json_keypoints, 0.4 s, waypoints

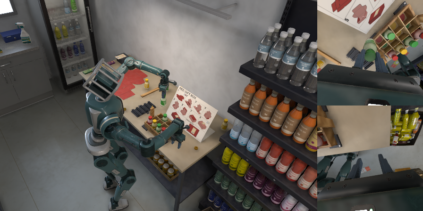R 440 -358 1023, 0 0 -100, 40 -92 0, 48. L 530 101 1096, 0 0 -100, -65 -76 0, 29. Base. Camera -105 -1332 2331, 29 70 -65, 93 -36 3
{"right": {"points": [440.3, -357.8, 1142.9, 426.6, -326.9, 1022.9, 453.6, -388.8, 1022.9]}, "left": {"points": [530.3, 101.3, 1216.4, 514.5, 82.4, 1096.5, 546.1, 119.4, 1096.4]}, "base": [0.0, 0.0, 0.000]}

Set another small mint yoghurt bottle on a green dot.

{"right": {"points": [440.1, -357.3, 1142.7, 426.4, -326.4, 1022.8, 453.5, -388.3, 1022.7]}, "left": {"points": [468.2, 40.3, 1203.3, 453.1, 22.2, 1083.4, 482.4, 57.8, 1083.2]}, "base": [0.0, -0.1, 0.000]}
